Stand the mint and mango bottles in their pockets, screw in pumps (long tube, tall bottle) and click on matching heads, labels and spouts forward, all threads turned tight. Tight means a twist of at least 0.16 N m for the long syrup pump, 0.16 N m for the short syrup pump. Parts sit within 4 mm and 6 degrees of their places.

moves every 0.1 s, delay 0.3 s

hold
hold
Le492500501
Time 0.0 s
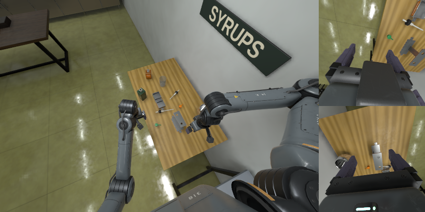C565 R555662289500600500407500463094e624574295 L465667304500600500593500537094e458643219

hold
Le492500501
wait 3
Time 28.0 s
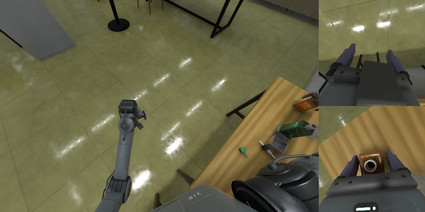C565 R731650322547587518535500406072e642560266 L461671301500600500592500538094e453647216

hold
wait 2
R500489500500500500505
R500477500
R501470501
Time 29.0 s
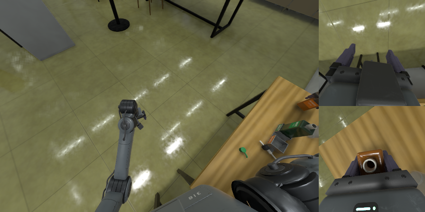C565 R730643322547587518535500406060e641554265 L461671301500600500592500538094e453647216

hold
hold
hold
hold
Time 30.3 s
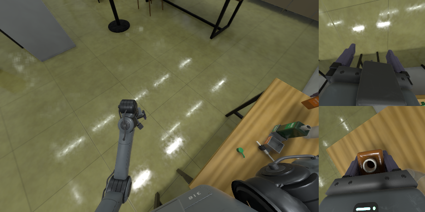C565 R734636317547587518535500406060e644547260 L464666296500600500592500538094e456642212

R500487500e501485501 L501488500e500482498
R500494500
R500499500
hold
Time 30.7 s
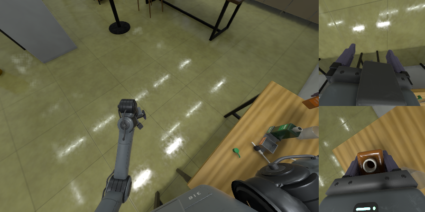C565 R733637323547587517534500406060e643550267 L463667305500600500593500537094e454645221

hold
hold
R497485497500502500500
R491473492500504500500
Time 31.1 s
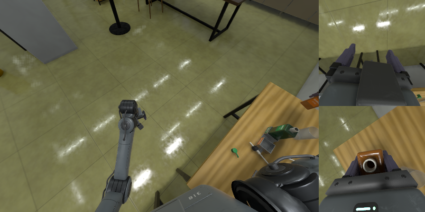C565 R732644321547587517534500406060e642557265 L462675302500600500593500538094e453651217

R481474482500510500500
R470485471500516500500
R464492466500519500500
R462494465499519501500
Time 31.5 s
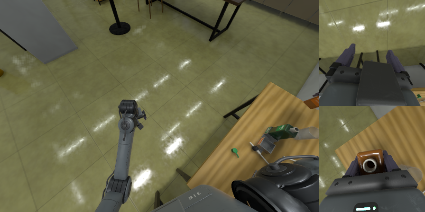C565 R730639320548586516532500405060e642551263 L462675302500600500593500538094e453651217

R463493465499519501500
R464493466500520500500
R463494466500520500500
R462494466499519501500
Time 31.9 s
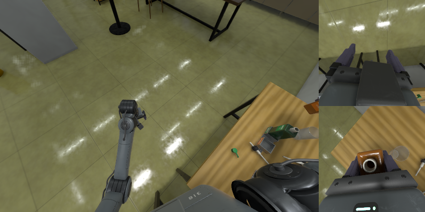C565 R713634304550586501502500400060e638533252 L462675302500600500593500538094e453651217

R462493466499519501500
R462494466500520500500
R462494466500520500500
R462496466500519501500
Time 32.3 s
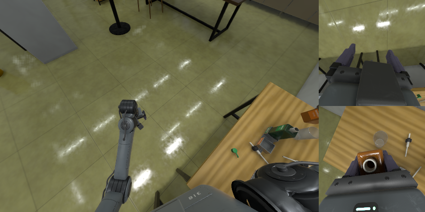C565 R697631289549586487474500404060e635525245 L462675302500600500593500538094e453651217

R461502467499519501500
R462511467499519500500
R466524471500518500500
R471536475500515501500
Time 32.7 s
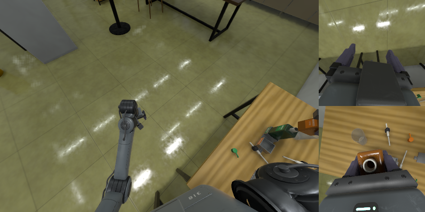C565 R682629276544587475450501413060e633521240 L462675302500600500593500538094e453651217

R479545483499510501500
R487549490499506500500
R494544496500503500500
R498535499
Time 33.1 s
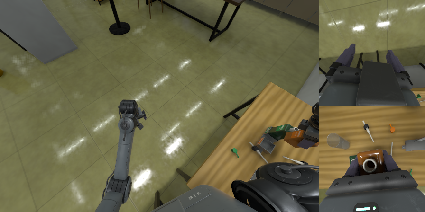C565 R666642262535586464428500430060e637527241 L462675302500600500593500538094e453651217

R500523500
R501513501
R501505501
hold
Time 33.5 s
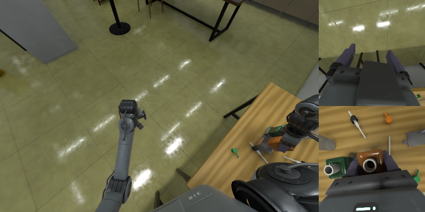C565 R664660260533586462425500433060e642538248 L462675302500600500593500538094e453651217

hold
hold
hold
hold
R500501500
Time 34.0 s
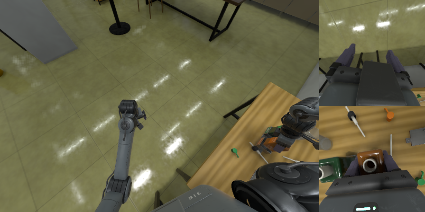C565 R664662260533586462426500433060e642539249 L462675302500600500593500538094e453651217

R500505499500500499500
R500512499
R500518500
R500518501
R500513501
R500506500
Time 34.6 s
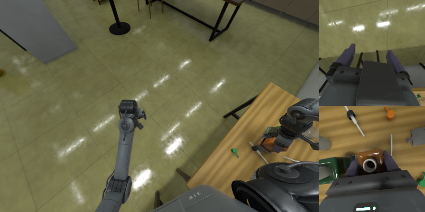C565 R664665260534586462426500433060e643541250 L462675302500600500593500538094e453651217

hold
R500500500 L500500500
hold
R500501500500500500521
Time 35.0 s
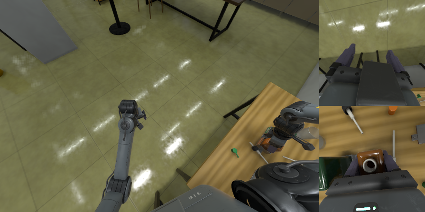C565 R664672260534586462426500433060e644546253 L463675302500600500593500538094e453651217

hold
hold
hold
hold
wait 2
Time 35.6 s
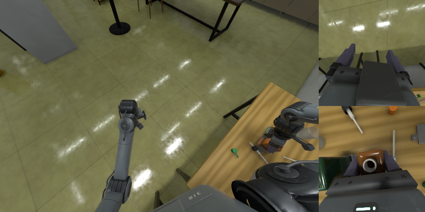C565 R664672260534586463426500433077e644546253 L462675302500600500593500538094e453651217

hold
R498489502
R496476504
R495465507
R493460508
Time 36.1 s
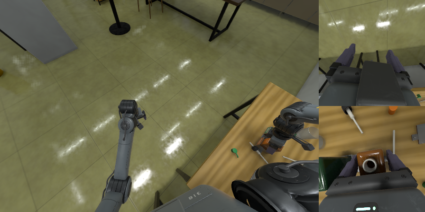C565 R664670260534586462426500433081e644545252 L462675302500600500593500538094e453651217

R493460508
R493464507
R495472505
R496480504
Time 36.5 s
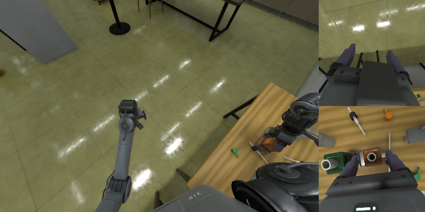C565 R661653264534586463426501433081e640534246 L462675302500600500593500538094e453651217

R498489503e495492500
hold
hold
hold
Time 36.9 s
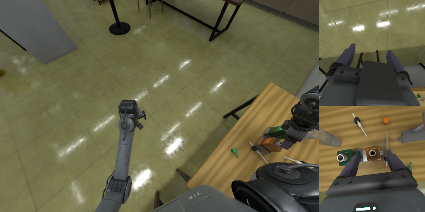C565 R659644266534586463426500433081e638529244 L462675302500600500593500538094e453651217

B500500496
B500500484
B500500467
B500500451
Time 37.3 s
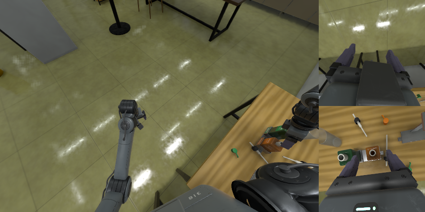C565 R659644265534586462425500434081e638528244 L463675302500600500593500537094e453651217

B500500441
B500500435
B500500435
B500500440
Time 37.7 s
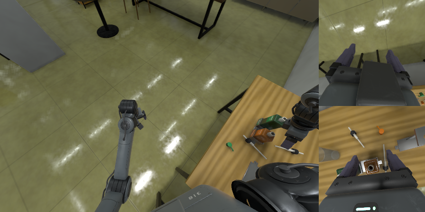C564 R665638260533586461423500436081e643522240 L470668304500600500594500534094e458645220

B500500450
B500500465
R499500500 B500500482
hold
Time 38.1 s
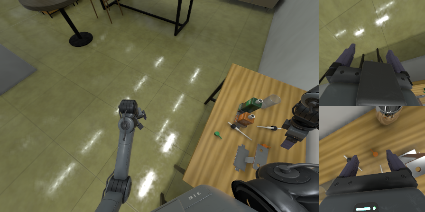C565 R661638260533586461423500436081e638522240 L466669303500600500594500535094e454645219

hold
hold
hold
R501500501500500501496
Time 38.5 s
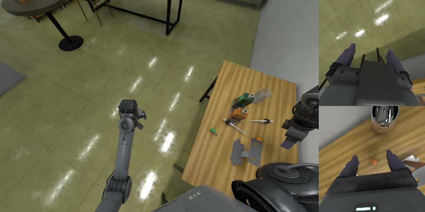C565 R659639266534586463426500433081e637523244 L461670300500600500592500539094e453646216

R503503505501498504500
R507506509501495508496
R511508513502493511500
R512509517503492514500
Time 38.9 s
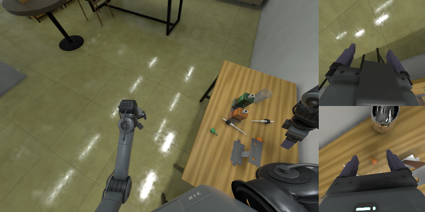C565 R659639266533587463426499432081e637523244 L462670301500600500592500538094e453646216

R513510519504491515496
R513510518505490514500
R513509518505490514496
R513509518505490514500
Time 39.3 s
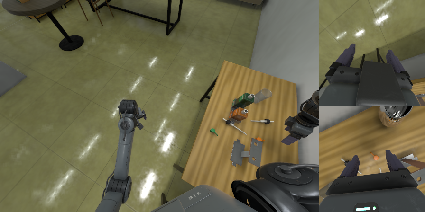C565 R664644274518594470437488423077e639526243 L462670301500600500592500538094e453646216

R513509518506491513500
R513509519507491513496
R513509518507490513500
R513509518507490512496
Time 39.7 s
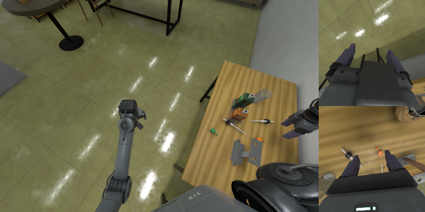C565 R670648282502598479452482414073e641531245 L462670301500600500592500538094e453646216

R513509518508490512500
R513509519509490512496
R513509519509490511500
R513509519509491511496
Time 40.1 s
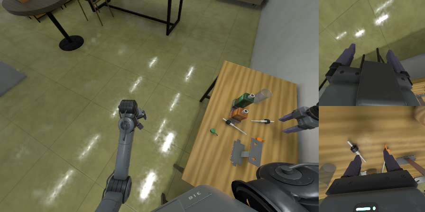C565 R676652290485598489470484406065e643538249 L462670301500600500592500538094e453646216

R513509517509491511500
R511510515509492509497
R505513512507494506500
R500517508504497504500
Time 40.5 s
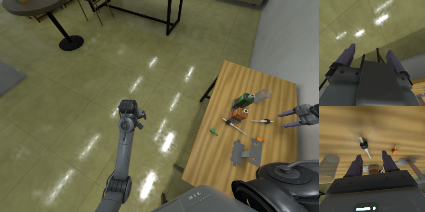C565 R681655297470595497484492402057e645546254 L462670301500600500592500538094e453646216

R498515504
R498510501501500500500
hold
R500501500
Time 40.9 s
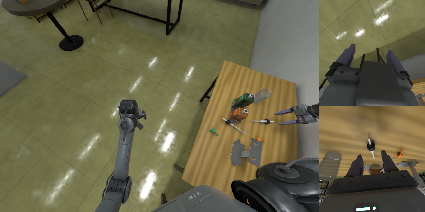C565 R683661301462592503492500400054e645558259 L462670301500600500592500538094e453646216

hold
hold
hold
R498509500
R495519501
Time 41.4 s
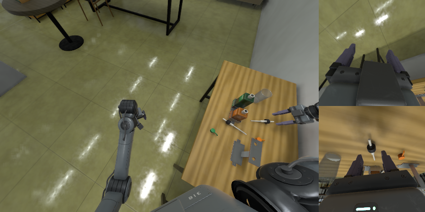C565 R682663301462592503492500400054e646559259 L462670301500600500592500538094e453646216

R492524501
R492523501500500500469
R494519500
R496514500
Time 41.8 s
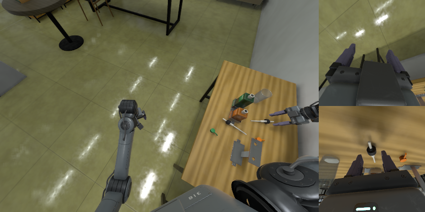C565 R680670301462592503492500400054e646563260 L462670301500600500592500538094e453646216

R499507500
hold
hold
hold
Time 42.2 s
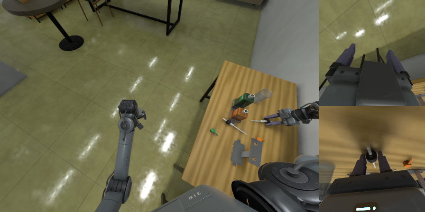C565 R678676302462592503492500400030e646566260 L462670301500600500592500538094e453646216

R500501500500500500493
R500501500500500500504
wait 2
R499487500500499499500
R498474501501497499500
R497470502506493499500
R493475503510489498500
R490482502511487497500
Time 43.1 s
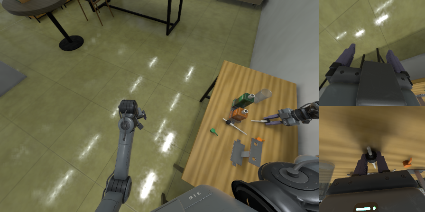C565 R678674301462592503492500400029e646565260 L462670300500600500592500538094e453646216

R489487502511487497500
R489489503512487498500
R490490503512486498500
R490490503512486497500
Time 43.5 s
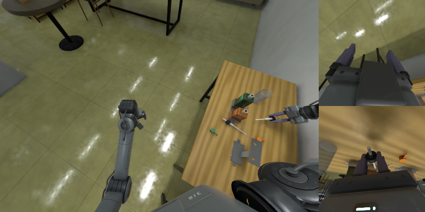C565 R675663302465593509507512401029e647552253 L462670300500600500592500538094e453646216

R490489503512487497500
R489490503512487497500
R489490503512486497500
R490489503512486497500
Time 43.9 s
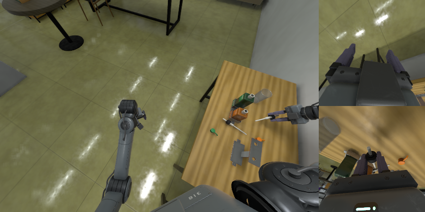C565 R671659304466592518528529409029e647545246 L462670301500600500592500538094e453646216

R490489503512487497500
R489490503512487497500
R489489503512486497500
R489489503512486498500
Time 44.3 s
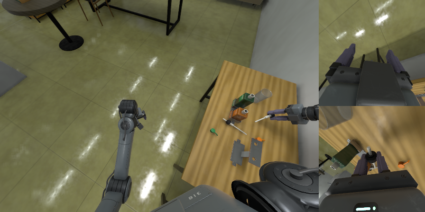C565 R666653305465589529550544425029e646539239 L462670301500600500592500538094e453646216

R489489503511486498500
R489489503512487497500
R489489503512487497500
R489489502512486497500
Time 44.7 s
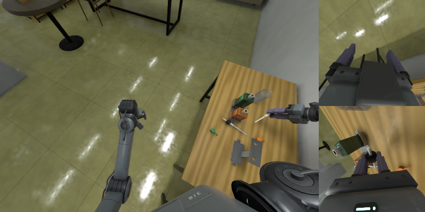C565 R661649307462585537566553447029e645536235 L462670301500600500592500538094e453646216

R489489502512486497500
R489489502512487497500
R488489502511487497500
R488489503512486497500
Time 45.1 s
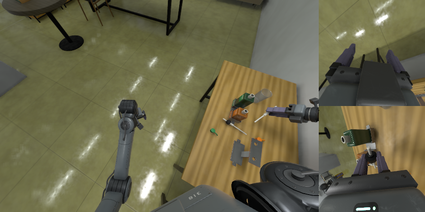C565 R656644308458580543576557468029e644535232 L462670301500600500592500538094e453646216

R488489503512486497500
R488489502512486498500
R489489501512486497500
R489489502512487497500
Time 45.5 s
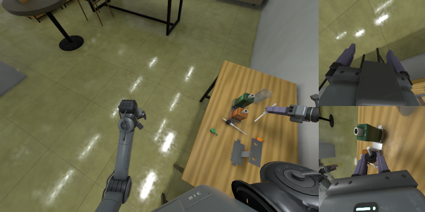C565 R651640309453574548583556495029e644533230 L462670301500600500592500538094e453646216

R488489502512487497500e500501495
R488489502511486497500
R488489501511486497500
R489489501512486497500
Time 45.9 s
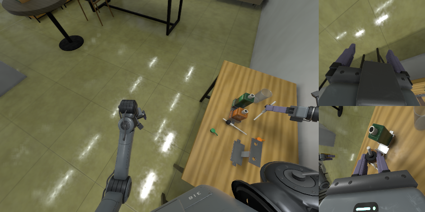C565 R646635309446568550583550522029e644533229 L462670301500600500592500538094e453646216

R489489501512487498500
R488489501512487498500
R488489501512486497500
R488489501511486497500
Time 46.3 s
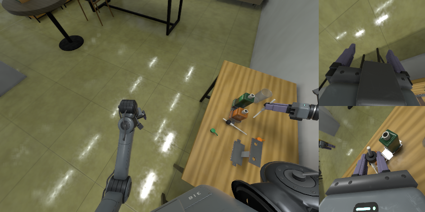C565 R641630310438562549578540548029e643532228 L462669301500600500592500538094e453646216

R489489501511486497500
R489489501512487497500
R488489501512487497500
R488490500512487497500
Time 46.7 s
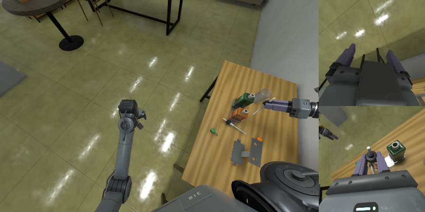C565 R635624310430555545565525571029e643532230 L462669301500600500592500538094e453646216

R489492500511487498500
R492500500508489498500
R495509500506493499500
R497512500503497500500
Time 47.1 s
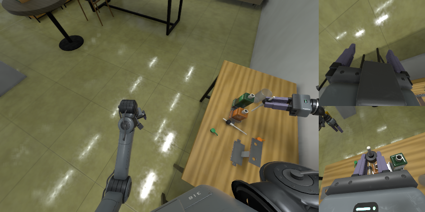C565 R631620311425552541552509585029e643531231 L462669301500600500592500538094e453646216

R499510500501499500500
R500506500
hold
hold
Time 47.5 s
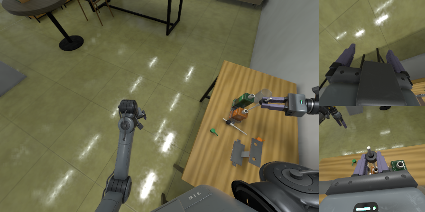C565 R628623311421549537542500591029e644535234 L462669300500600500592500538094e453646216

hold
hold
R500512500
R500526500500500499500
R500534500
